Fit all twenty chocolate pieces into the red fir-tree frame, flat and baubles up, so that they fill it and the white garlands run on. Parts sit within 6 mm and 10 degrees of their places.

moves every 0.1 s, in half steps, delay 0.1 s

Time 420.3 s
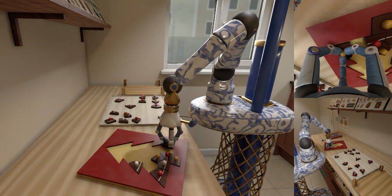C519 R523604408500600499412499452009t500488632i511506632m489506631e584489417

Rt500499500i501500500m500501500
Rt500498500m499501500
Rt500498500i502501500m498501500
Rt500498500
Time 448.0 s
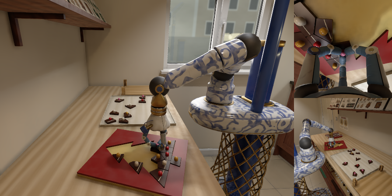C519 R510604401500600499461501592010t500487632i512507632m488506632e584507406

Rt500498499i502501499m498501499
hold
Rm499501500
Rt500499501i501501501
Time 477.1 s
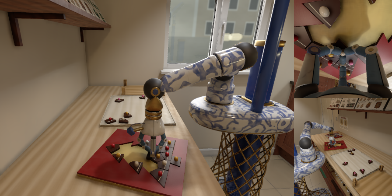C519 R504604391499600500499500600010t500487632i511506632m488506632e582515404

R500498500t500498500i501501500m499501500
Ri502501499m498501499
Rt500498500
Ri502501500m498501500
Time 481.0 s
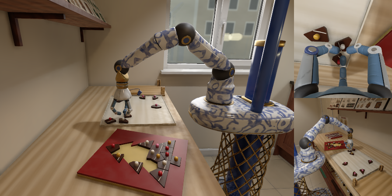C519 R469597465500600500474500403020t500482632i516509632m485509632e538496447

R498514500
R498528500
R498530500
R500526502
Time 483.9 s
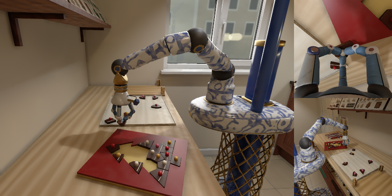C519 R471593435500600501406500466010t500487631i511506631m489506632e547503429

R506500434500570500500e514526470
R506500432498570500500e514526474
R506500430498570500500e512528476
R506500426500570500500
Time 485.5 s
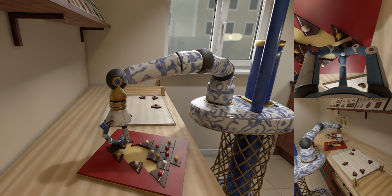C519 R474597395500600500437500578010t500487632i511506632m489506632e551520418

R502520502
R500516502
R500516500
R500516500
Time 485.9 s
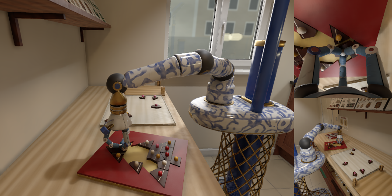C519 R474601395501600498439502579010t500487632i511506632m489506632e550522417

R498510500
R498506498
R498504498
R496502498i497499498m502497498
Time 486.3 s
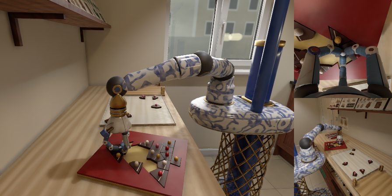C519 R474604395501600498439502579010t500487632i511506632m489506632e550523417

Rt500501499i499500499m501499499
Rt500499500i501500500m500501500
Rt500498500i501500500m499501500
Rt500498500i502501500m498501500
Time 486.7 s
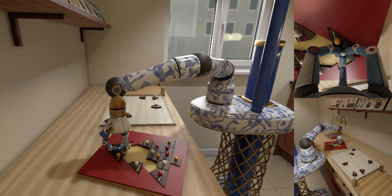C519 R473604394501600498439502579012t500486632i512507632m488507632e549524418

Rt500498500
hold
Rt500499500
R500500500t500499500i501501500m499501500
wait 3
R500474504t500499500m499501500e506494496
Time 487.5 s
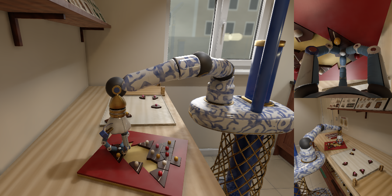C519 R473604394501600498439502579017t500483632i515508632m485508632e549524418

R502450514500502500500e512474498
R508450548e518452500
R510464584502504500500i501501501e522446502
R512480608502504500500e520448506
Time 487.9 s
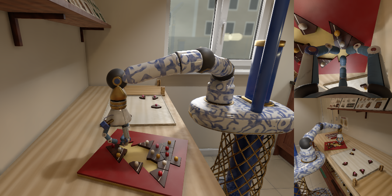C519 R474596399501600498440502580019t500483632i515508632m485509632e552518417

R514492618500504500500e512456510
R516498622502506498500e504464514
R516500624502506498500e496468520
R514500624502506500500e490472524
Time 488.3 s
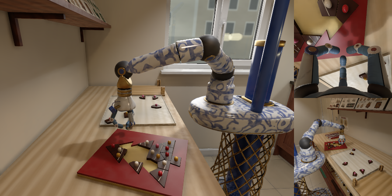C519 R477593424500600498443502582020t500483632i516509633m485509632e555508420

R514500624502508500500e484476528
R514500622502508500500e478480532
R514500622502506500500e474484534
R514500622504506498500
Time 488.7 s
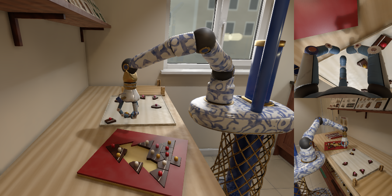C519 R480593452500600498448502585020t500483632i516509633m485509632e551501426

R514500620502508498500
R514500622502508500500
R514500622502508500500e464496550
R514498620502508500500e462502552
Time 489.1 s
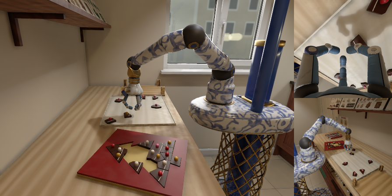C519 R483594479500600499452501588020t500483632i516509633m485509632e544498436

R512498620502506500500e462504558
R512498622502506500500e462504564
R514500622502508500500e462506570
R514500620502508500500e464510574
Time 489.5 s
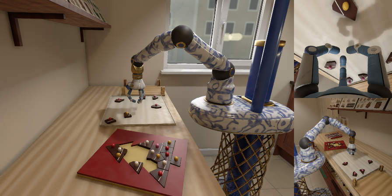C519 R487593506500600499457501590020t500483632i516509633m485509632e536499450

R514500620500506502500e468514578
R512500620500506502500
R512500622502506500500
R514500618502506500500
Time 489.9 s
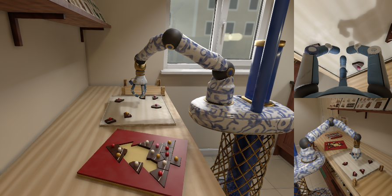C519 R490594533500600499462501592020t500483632i516509633m485509632e528501468

R514500612502506502500e484524582
R512500598
R508504580
R506514552502502500500
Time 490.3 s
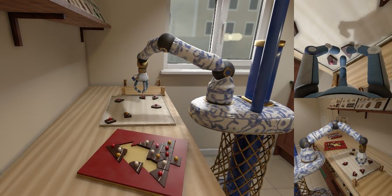C519 R493594557500600500465501594020t500483632i516509633m485509632e525506487

R504522526
R500516508
R500506502500500502500
R500500500
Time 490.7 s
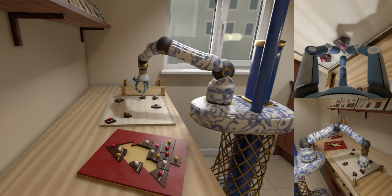C519 R494597565501600500466500594020t500483632i516509633m485509632e524510493

hold
R500500500
R502512500
R504526498
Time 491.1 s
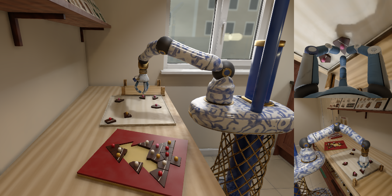C519 R494598565500600500466500594020t500483632i516509633m485509632e524509494

R502530498
R500526500
R500518500
R502510500
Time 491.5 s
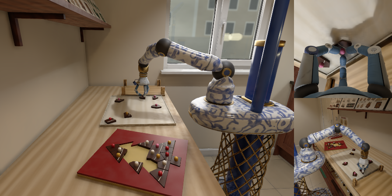C519 R494604565500600500466500594020t500483632i516509633m485509632e523512494

Re496508496
hold
hold
Rt500502501i497498500m502499501
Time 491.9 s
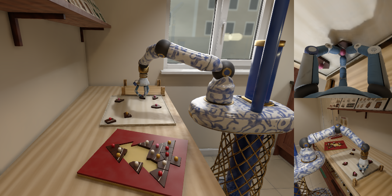C519 R494605565500600500466500594020t500483632i516509633m485509632e522513494

Rt500505501i495497500m504497501
Rt500505500m504497500
Rt500505500i495497500m505497500
Rt500500499i500500499m505497499
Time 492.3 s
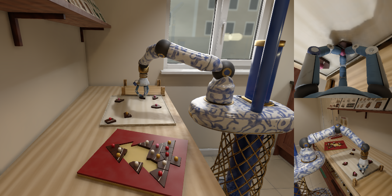C519 R494605565500600500466500594011t500487633i512507633m488507633e522513494

Rt500501498i497498497m502499498
Rt500503497i495497496m504498496
Rm503498497
Ri496498498
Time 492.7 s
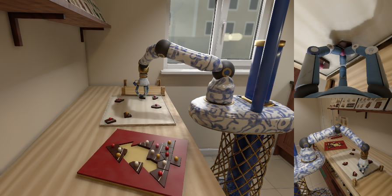C519 R494605565500600500466500594010t500487632i511506632m489506632e522513494

hold
hold
R500474496
R498448486500502500500
